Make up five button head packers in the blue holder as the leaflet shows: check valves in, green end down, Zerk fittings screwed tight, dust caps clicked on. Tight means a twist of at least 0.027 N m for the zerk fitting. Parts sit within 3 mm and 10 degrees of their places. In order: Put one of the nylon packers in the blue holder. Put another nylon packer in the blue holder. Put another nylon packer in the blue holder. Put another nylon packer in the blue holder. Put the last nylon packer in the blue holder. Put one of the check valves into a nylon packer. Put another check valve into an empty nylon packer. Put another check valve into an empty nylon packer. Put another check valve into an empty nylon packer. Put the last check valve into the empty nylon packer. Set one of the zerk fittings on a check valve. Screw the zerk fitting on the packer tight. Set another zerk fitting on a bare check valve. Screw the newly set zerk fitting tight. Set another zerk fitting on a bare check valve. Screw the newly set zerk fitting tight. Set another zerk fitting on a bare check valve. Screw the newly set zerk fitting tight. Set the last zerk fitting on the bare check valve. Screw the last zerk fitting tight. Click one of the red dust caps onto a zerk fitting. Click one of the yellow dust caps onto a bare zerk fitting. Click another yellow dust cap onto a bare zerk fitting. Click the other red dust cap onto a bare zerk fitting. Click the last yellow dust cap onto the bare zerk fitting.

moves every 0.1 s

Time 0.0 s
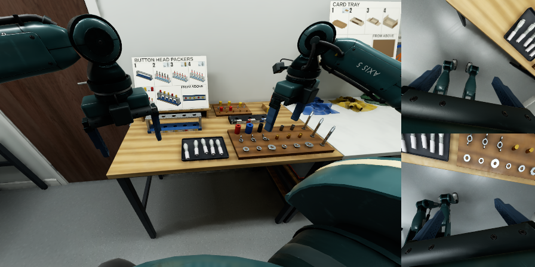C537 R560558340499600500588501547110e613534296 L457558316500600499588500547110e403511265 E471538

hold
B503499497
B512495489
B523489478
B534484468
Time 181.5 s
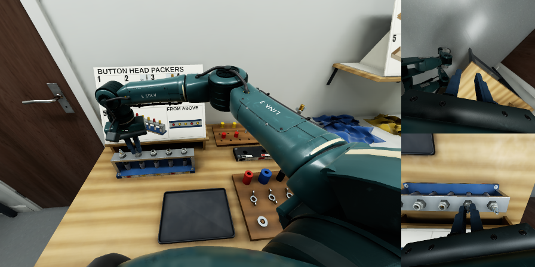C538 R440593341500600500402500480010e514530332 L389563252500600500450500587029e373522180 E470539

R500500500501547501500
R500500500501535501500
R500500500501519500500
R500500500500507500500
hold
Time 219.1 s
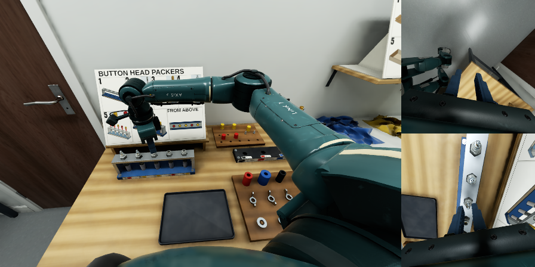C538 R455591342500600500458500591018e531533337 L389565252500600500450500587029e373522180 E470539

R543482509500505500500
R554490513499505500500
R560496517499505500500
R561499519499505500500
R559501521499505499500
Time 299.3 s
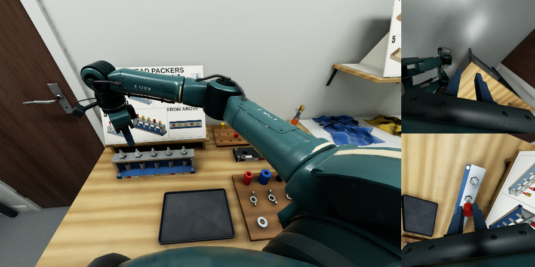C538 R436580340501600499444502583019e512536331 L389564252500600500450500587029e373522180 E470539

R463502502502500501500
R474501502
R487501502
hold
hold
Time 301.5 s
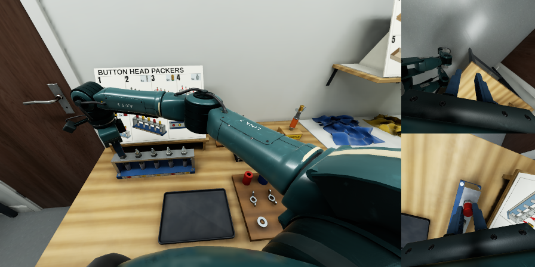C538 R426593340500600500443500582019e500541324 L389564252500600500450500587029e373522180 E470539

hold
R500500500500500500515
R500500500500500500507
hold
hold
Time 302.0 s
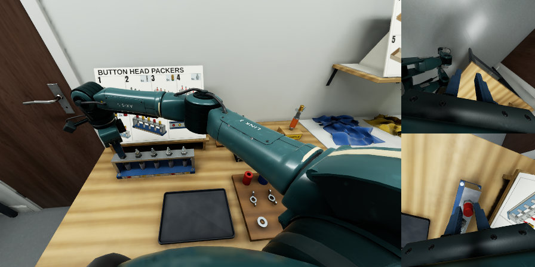C538 R426593340500600500443500582026e500541324 L389564252500600500450500587029e373522180 E470539

R500496500
R500486500500499500500
R506479499500494500500
R522481498499483501500
R539488497497470501500
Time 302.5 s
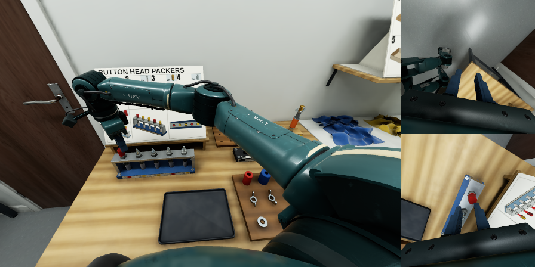C538 R433585339499600499429499571026e505538327 L389564252500600500450500587029e373522180 E470539

R553494497496460500500
R562499497496453500500
R565500499495450500500
R568500502495449499500
R568500506495449498500
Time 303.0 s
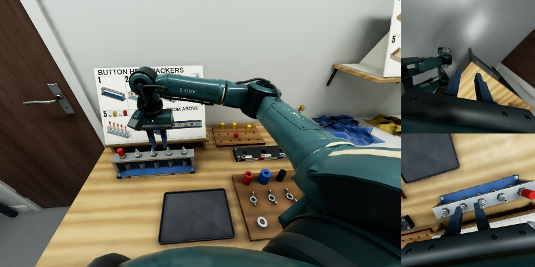C538 R463583339499600494400499498026e538540338 L389564252500600500450500587029e373522180 E470539

R567501509495449497500
R567502514495449497500
R565504519495449497500e551493493 Le500500499
R563508524496449496500e545491491
R560512529497448496500
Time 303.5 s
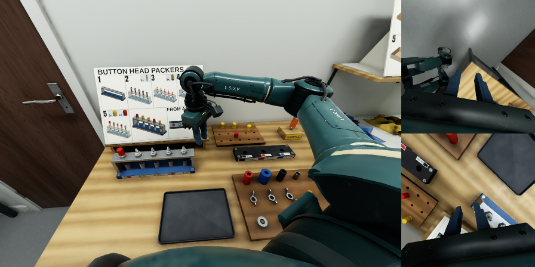C538 R502586349512599494453500412026e566538335 L389563252500600500450500587029e373522180 E470539

R555514535498449496500
R550516541499450496500
R543516546499451496500
R536514551500451496500
R526513557501450496500
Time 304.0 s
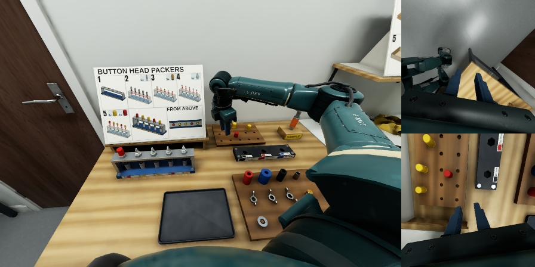C538 R526594374517598508544500410026e581540329 L389563252500600500450500587029e373522180 E470539

R516512563502450497500
R504509566502452498500
R498507564503455498500
R495508555503461498500
R495510542502470499500
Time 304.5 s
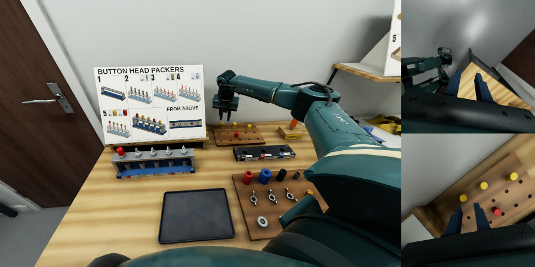C538 R529599406507597523596500471026e572542333 L389563252500600500450500587029e373522180 E470539

R496515524502483499500
R497517510502493500500
R498511503
hold
hold
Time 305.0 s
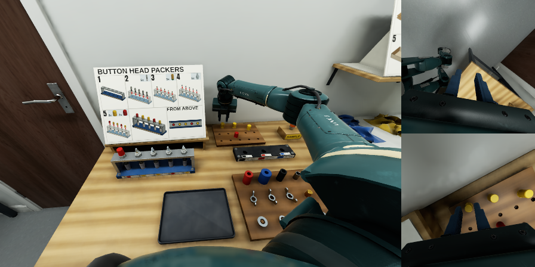C538 R528605410505597525598500481026e567544334 L389563252500600500450500587029e373522180 E470539

R499500500500499500500
hold
R499500500500500500500
R499501500
R500506499
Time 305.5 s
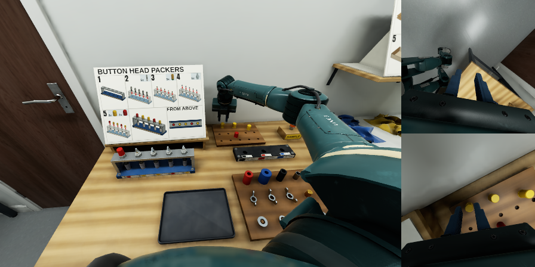C538 R528605410505597525598500482026e567545334 L389563252500600500450500587029e373522180 E470539

R500512498
R500513498
R499512499
R500511499
R500509500
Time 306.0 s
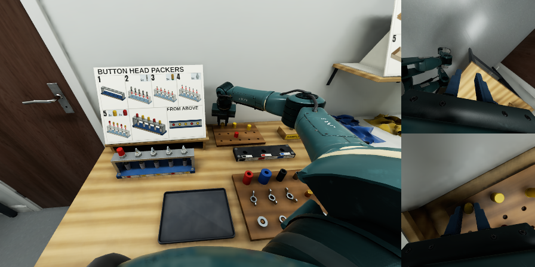C538 R528612410505597525598500482026e567547334 L389563252500600500450500587029e373522180 E470539

R500505500
hold
hold
R501500500500500500484
hold
hold
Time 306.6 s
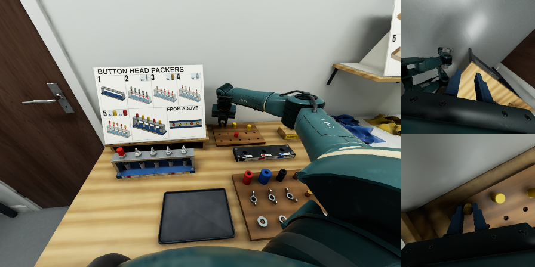C538 R528613410505597525598500482020e567548334 L389563252500600500450500587029e373522180 E470539

hold
hold
hold
R500490500
R500479498
R497472488
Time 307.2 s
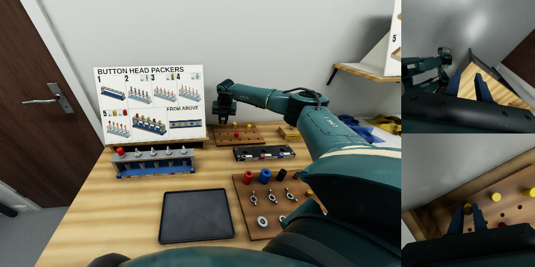C538 R528607409505597525598500482020e568546334 L389563252500600500450500587029e373522180 E470539

R495470476
R493477459
R490487445499501501500
R489491439
R488492439
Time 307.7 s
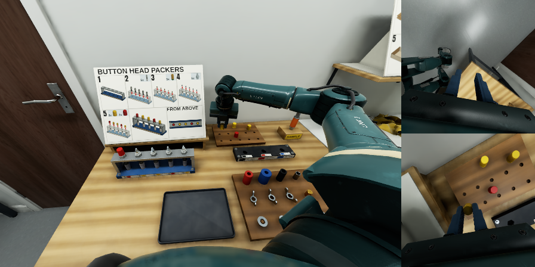C538 R523596383504596526598501481020e582541328 L389563252500600500450500587029e373522180 E470539

R484490439
R479487442
R470482451e488494507
R460477459e473491515
R453475467e462490519
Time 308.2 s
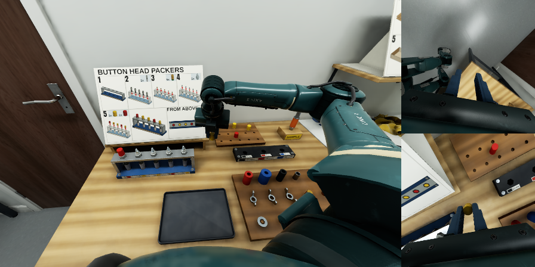C538 R507587356505597525598500481020e581539329 L389563252500600500450500587029e373522180 E470539

R449476471500500500500
R445483476
R442491479
R440495483
R439496487
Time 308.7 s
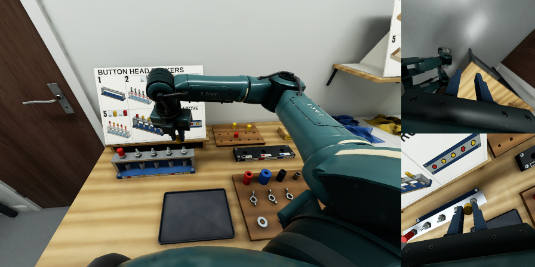C538 R476580344505597525598499481020e551536338 L389564252500600500450500587029e373522180 E470539

R438498490501500501500
R439500492
R442502494
R450504497
R461504499
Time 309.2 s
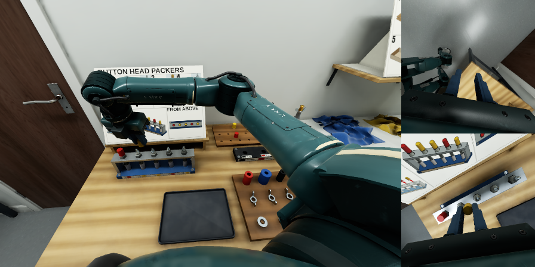C538 R447581340505597524598499481020e519535334 L389564252500600500450500587029e373522180 E470539

R473503500
R487501501
R497500501501500500500
hold
hold
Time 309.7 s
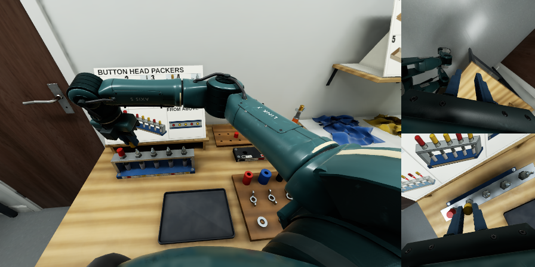C538 R440582340505597525598500481020e512535331 L389564252500600500450500587029e373522180 E470539

R501507501
R501514502
R501518502
R501516501
R500513500
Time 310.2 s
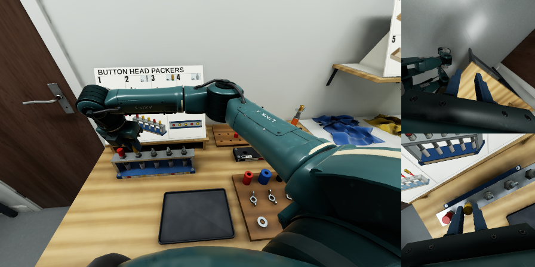C538 R441589341505597525598500481020e513538331 L389564252500600500450500587029e373522180 E470539

R500510500
R500509500500499500500
R500507500
R500504500
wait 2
R500500500
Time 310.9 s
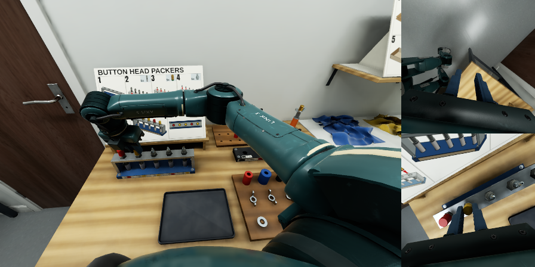C538 R441592341505597525598500482020e513540331 L389564252500600500450500587029e373522180 E470539

hold
hold
hold
R500500500500500500514
R500500500500500500507
hold
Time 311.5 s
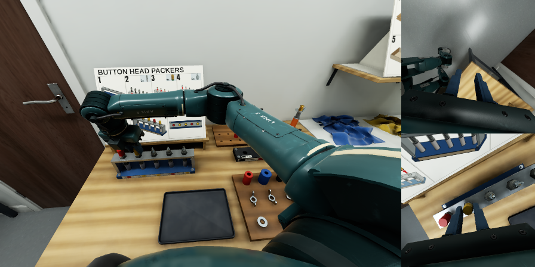C538 R441592341505597525598500482027e513540331 L389564252500600500450500587029e373522180 E470539

hold
hold
R500493500
R501484500
R517480502500502500500
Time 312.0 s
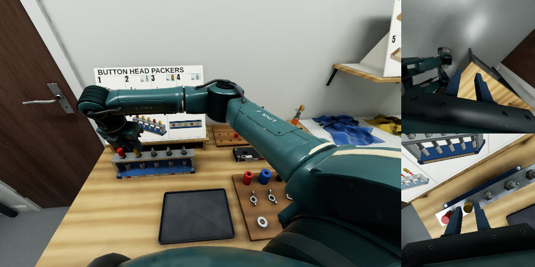C538 R442588341505597525598500482027e513538331 L389564252500600500450500587029e373522180 E470539

R537482504500503500500
R552489508500503501500
R559495510499503500500
R561499513499504499500
R562500516499504499500
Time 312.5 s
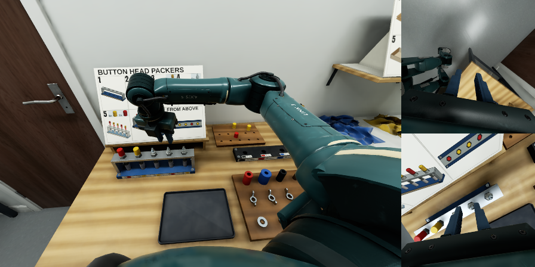C538 R471583346506597525597500475027e539536338 L389564252500600500450500587029e373522180 E470539

R562502519499504500500
R560503522499504500500
R558505525500504499500
R555508527500503499500
R554513530499503499500
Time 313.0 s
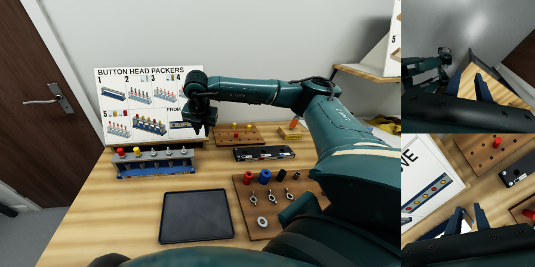C538 R503586360508597525595500469027e570538334 L389564252500600500450500587029e373522180 E470539

R552515533499504500500
R549516536500504500500
R547515539500504500500
R544515543500504499500
R540513546501503499500
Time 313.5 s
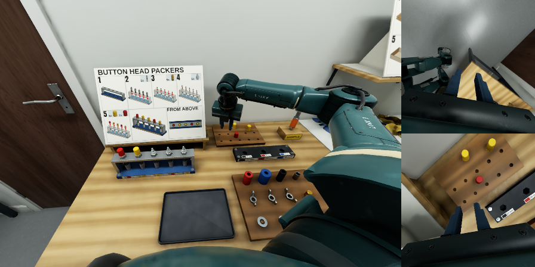C538 R529594381510597523593500462027e586541326 L389564252500600500450500587029e373522180 E470539

R534511549501503500500
R529510554500504500500
R523510552500503500500
R519512546501502499500
R513515532
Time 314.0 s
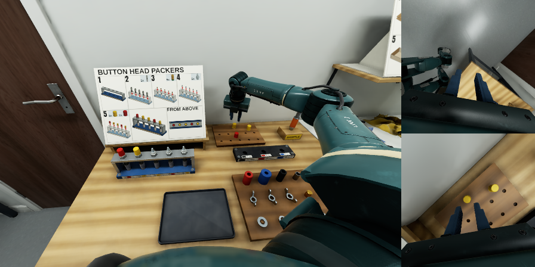C538 R543601407511597523590500457027e578543330 L389564252500600500450500587029e373522180 E470539

R505518516501501500500
R500513505
hold
hold
hold
hold
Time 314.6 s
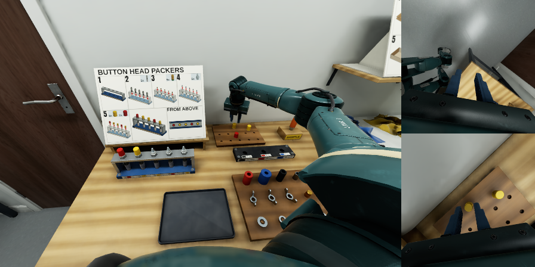C538 R544606410511597523590500456027e575545332 L389564252500600500450500587029e373522180 E470539

hold
hold
R499500500
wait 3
R500505499
R500511499
R501513499
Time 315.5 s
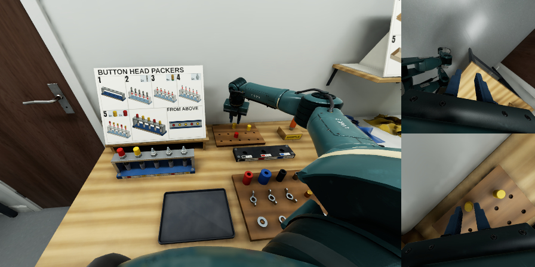C538 R544608409511597523590500456027e575546332 L389564252500600500450500587029e373522180 E470539

R501513500
R500512500
R500510500
R500506500
hold
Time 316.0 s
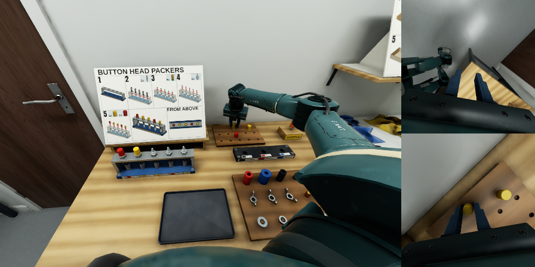C538 R544614409511597523590500456027e574548332 L389564252500600500450500587029e373522180 E470539

hold
R500499500500500500484
hold
hold
hold
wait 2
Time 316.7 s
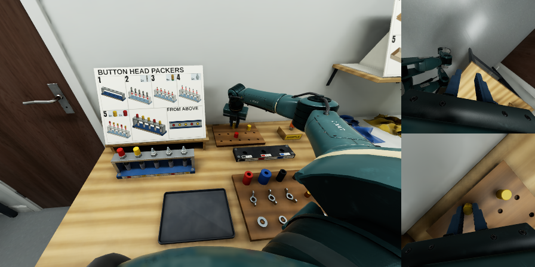C538 R544613409511597523590500456020e574548332 L389564252500600500450500587029e373522180 E470539

hold
hold
R500490500
R499479498
R495471488
R490469476
